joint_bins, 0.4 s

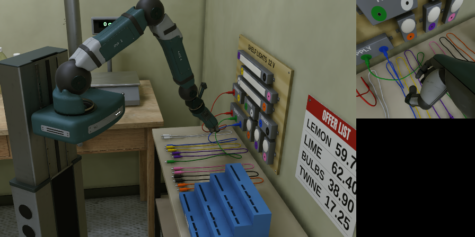R joints -56 49 109 -9 88, 356 497 118, -28 66 -70, 85 -17 -50, 12, tips 17 28 107, 18 66 107, 6 43 74. Torso joints 810. Base. Camera 879 -1002 854, -37 83 -41, 91 41 2

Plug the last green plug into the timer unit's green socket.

130 121 155 92 31 32 128 128 128 128 128 128 128 128 128 128 128 128 128
